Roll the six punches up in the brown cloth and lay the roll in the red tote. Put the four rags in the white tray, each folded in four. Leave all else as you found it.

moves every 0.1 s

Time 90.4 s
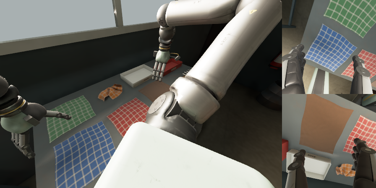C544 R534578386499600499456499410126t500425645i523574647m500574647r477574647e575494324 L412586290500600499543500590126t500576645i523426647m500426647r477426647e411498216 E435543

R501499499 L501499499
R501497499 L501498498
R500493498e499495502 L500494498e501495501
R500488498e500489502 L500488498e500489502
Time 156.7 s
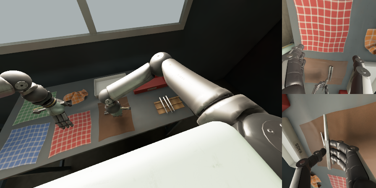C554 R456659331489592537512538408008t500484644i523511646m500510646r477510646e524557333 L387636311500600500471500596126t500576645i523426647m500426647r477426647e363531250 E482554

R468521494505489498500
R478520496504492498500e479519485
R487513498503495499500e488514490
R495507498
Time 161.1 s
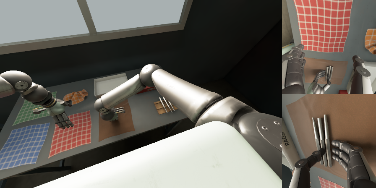C554 R447671329487591540522542412018t500481644i523517646m500516646r477516646e514567326 L387636312500600500471500596126t500576645i523426647m500426647r477426647e363531250 E482554

Rm500502501
R502499499r500502500
Rm500502501r500502500
R501499500i500504502m500502501r500501500
hold
R501499499m500502500
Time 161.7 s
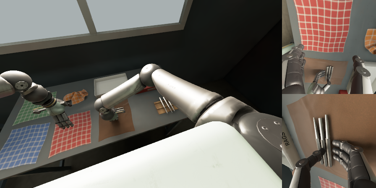C554 R447670329488591540523542412019t500481645i523518646m500517647r477518646e514566326 L387636312500600500471500596126t500576645i523426647m500426647r477426647e363531250 E482554

Rm500502500r500499500
hold
Ri500503501m500501500
Rm500499500
R501495498m500499500
R502486497
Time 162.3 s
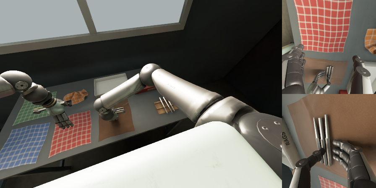C554 R447669329487591540522542412019t500481645i523520647m500518647r477517646e514566326 L387636312500600500471500596126t500576645i523426647m500426647r477426647e363531250 E482554

R505479497i500500501
R509475497499502500500i500498500
R518479500497505501500i500497499
R532487506495510502500
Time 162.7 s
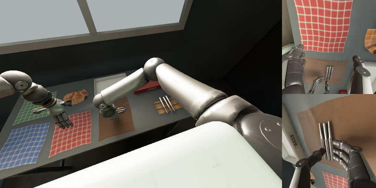C554 R453660328488592538517540410018t500481645i523519647m500517647r477517646e518561329 L387636312500600500471500596126t500576645i523426647m500426647r477426647e364531250 E482554

R542493511494514503500
R546496513493515503500
R547496513493516504500
R547496512493516504500e549496512
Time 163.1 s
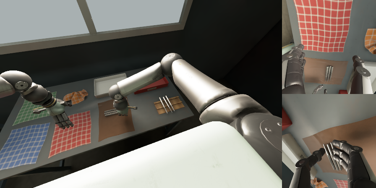C554 R472658333491595531494531405018t500481645i523518647m500517647r477517646e537561336 L387636311500600500471500596126t500576645i523426647m500426647r477426647e363531250 E482554

R547496511492516503500e551494510
R545495512492516503500e551496506
R545495512492516503500e551497502
R544496512492516503500e550496499
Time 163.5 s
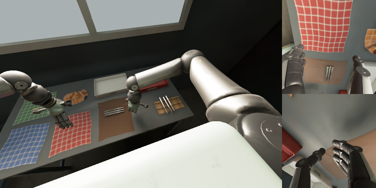C554 R491657338493597522470519407018t500481645i523518647m500517647r477517646e559559338 L387636311500600500471500596126t500576645i523426647m500426647r477426647e363531250 E482554

R544497512493516504500e550497495
R544496511493516504500e551497492
R544496511492516504500e549495489
R544496512493515503500
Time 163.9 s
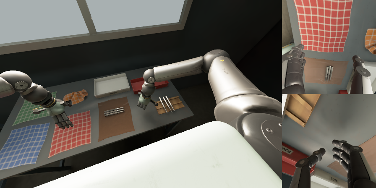C554 R509655343491599513447506415018t500481645i523518647m500517647r477517646e581556335 L386636311500600500471500596126t500576645i523426647m500426647r477426647e363531250 E482554

R545496512493515503500
R545496511492516504500
R545496511492516504500
R545496512493516503500
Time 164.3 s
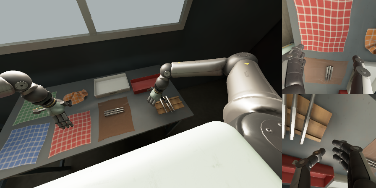C554 R529654348488599504429494430018t500481645i523518647m500517647r477517646e601555326 L386636311500600500471500596126t500576645i523426647m500426647r477426647e363531250 E482554

R546497512493516503500
R546496512493515503500
R547497512492516503500
R548499511492516503500
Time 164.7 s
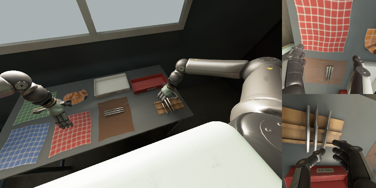C554 R548653353483598496415483450018t500481645i523518647m500517647r477517646e614553316 L386636312500600500471500596126t500576645i523426647m500426647r477426647e363531250 E482554

R544506509494516503500e517498484
R536517505496515501500e509501491
R526523501497512500500
R518522499498509500500
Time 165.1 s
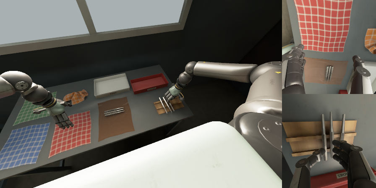C554 R562661355480598494407479469018t500481645i523518647m500517647r477517646e620554310 L386636312500600500471500596126t500576645i523426647m500426647r477426647e363531250 E482554

R510515498499506500500
R503505499
R501501498
hold
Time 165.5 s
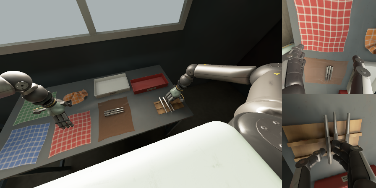C554 R564663355480598494406479473018t500481645i523518647m500517647r477517646e620555309 L386636312500600500471500596126t500576645i523426647m500426647r477426647e363531250 E482554

hold
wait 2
R498499499
hold
hold
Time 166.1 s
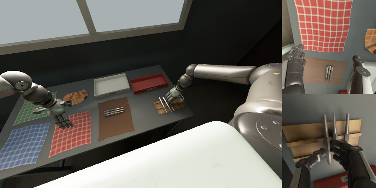C554 R564663355480598494406479473018t500481645i523518647m500517647r477517646e620555309 L386636312500600500471500596126t500576645i523426647m500426647r477426647e363531250 E482554

hold
R500500499
R500502499
R501504499500499499500
R501505499
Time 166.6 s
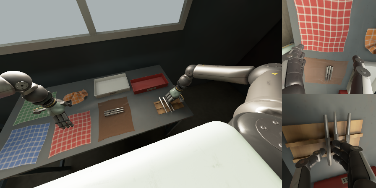C554 R564665355480598494406479472018t500481645i523518647m500517647r477517646e619556310 L386636312500600500471500596126t500576645i523426647m500426647r477426647e363531250 E482554

R501505500
R501505500
R500504499
R500504498
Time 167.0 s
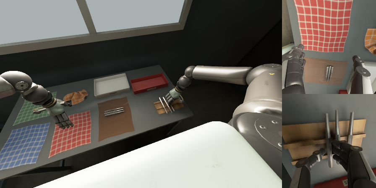C554 R564667355480598494406479472018t500481645i523518647m500517647r477517646e619557311 L386636312500600500471500596126t500576645i523426647m500426647r477426647e363531250 E482554

R500503499
R500503499
R500503499
R500503499m500501500
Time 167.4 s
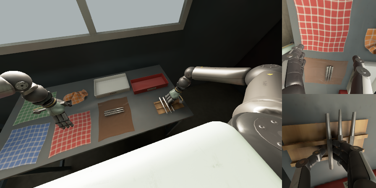C554 R564669355480598494406479472018t500481645i523517646m500517647r477517646e618557311 L386636312500600500471500596126t500576645i523426647m500426647r477426647e363531250 E482554

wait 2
Rr500501501
hold
Rt500502499i500499500m500499500r500499500
Rt500506500i500496500m500495500r500496500
Ri500495500r500495500
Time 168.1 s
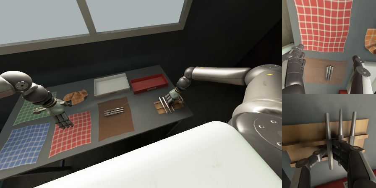C554 R564669355480598494406479472016t500482645i523517646m500517647r477517647e618557311 L386636312500600500471500596126t500576645i523426647m500426647r477426647e363531250 E482554

Rm500495500
Rt500500499i500495500m500501500r500495500
Ri500500499r500494500
Rt500500499r500494499
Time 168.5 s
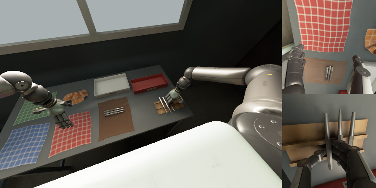C554 R564669355480598494406479472014t500484645i523514647m500515647r477514647e618557311 L386636312500600500471500596126t500576645i523426647m500426647r477426647e363531250 E482554

Rt500503499i500498499m500498499r500497499
R502501500t500509497i500495499m500494498r500495497
Rt500515494i500492498m500492497r500492496
Rt500516493i500490497m500491497r500490496
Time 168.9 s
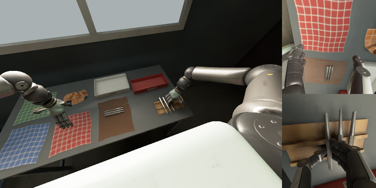C554 R564669355480598494406479472010t500486644i523514646m500514646r477513646e618557311 L386636312500600500471500596126t500576645i523426647m500426647r477426647e363531250 E482554

hold
hold
Rt500513495i500490496
hold
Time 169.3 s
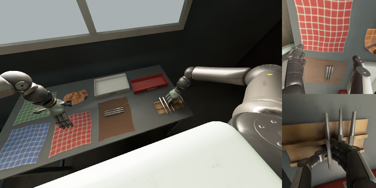C554 R564669355480598494406479472008t500487644i523513647m500513646r477513646e618557311 L386636312500600500471500596126t500576645i523426647m500426647r477426647e363531250 E482554

hold
hold
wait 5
R501495499
R501491499
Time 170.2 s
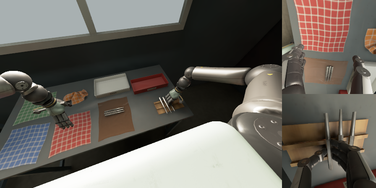C554 R564668355480598493406479472008t500487644i523513646m500513646r477513646e619557311 L386636312500600500471500596126t500576645i523426647m500426647r477426647e363531250 E482554

R499487499
R498485499
R494480499
R489476499500499500500
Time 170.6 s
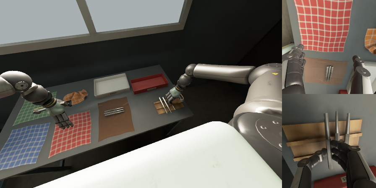C554 R563662355481598494406480472008t500487644i523513646m500513646r477513646e620555310 L386636311500600500471500596126t500576645i523426647m500426647r477426647e363531250 E482554

R478478497501495500500
R468483494502491499500
R459490493502487498500t500513495i500489496e478497522
R453495492502484498500
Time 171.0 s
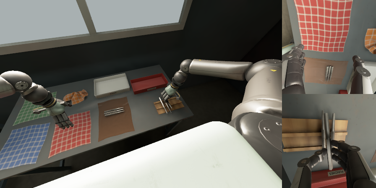C554 R553655354482598494409481463008t500487644i523513646m500513646r477513646e615553315 L386636312499600500471500596126t500576645i523426647m500426647r477426647e362531250 E482554

R452498491503483498500
R452498490503482499500
R454499489503482499500
R454498490503482498500
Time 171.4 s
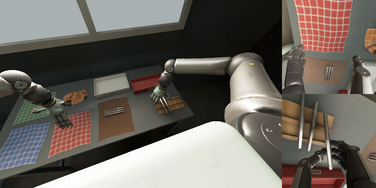C554 R530654350487599494424486437008t500486645i523512646m500513646r477513646e602554325 L386635311500600500471500596126t500576645i523426647m500426647r477426647e363530249 E482554

R456498491503483498500
R455498492503483499500e457500519
R455498490503482499500e453498518
R456498490503482498500
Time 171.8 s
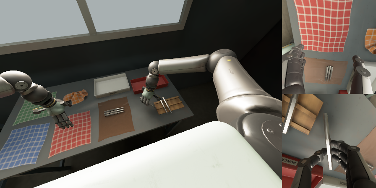C554 R513655347490599495440490421008t500486645i523512646m500513646r477513646e584555334 L386636311500600500471500596126t500576645i523426647m500426647r477426647e363531250 E482554

R456499490503482498500r500492497
R456498491504483499500
R455498491504483499500
R455498491503482498500
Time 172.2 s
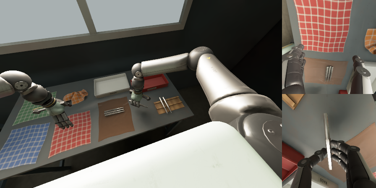C554 R491654343495600498465496406008t500486645i523512646m500513646r477513646e563555338 L386635311500600500471500596126t500576645i523426647m500426647r477426647e363531249 E482554

R456498491503482498500
R454498490503482499500
R454498490503483499500e446495494
R454499490503483499500
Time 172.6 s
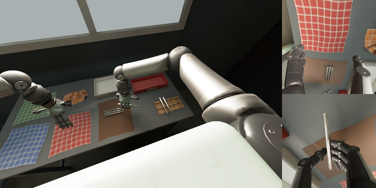C554 R472654340498600501491501400008t500486645i523512646m500513646r477513646e541554338 L387635311500600500471500596126t500576645i523426647m500426647r477426647e363531249 E482554

R453502491504483499500
R455507491503483499500
R459516492502485499500
R467522495502488499500
